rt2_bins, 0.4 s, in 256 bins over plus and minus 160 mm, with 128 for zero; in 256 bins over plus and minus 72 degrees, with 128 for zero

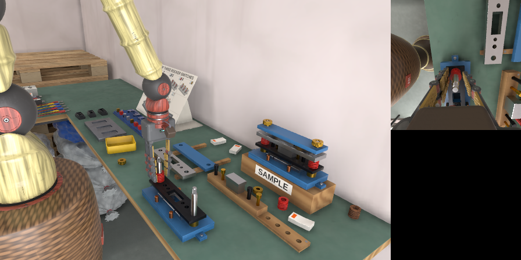R 388 115 86, 0 0 -100, 96 29 0, 38. Base. Camera 248 -696 570, 28 88 -38, 96 -29 2

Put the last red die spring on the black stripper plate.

0 128 127 178 128 128 127 164 128 128 128
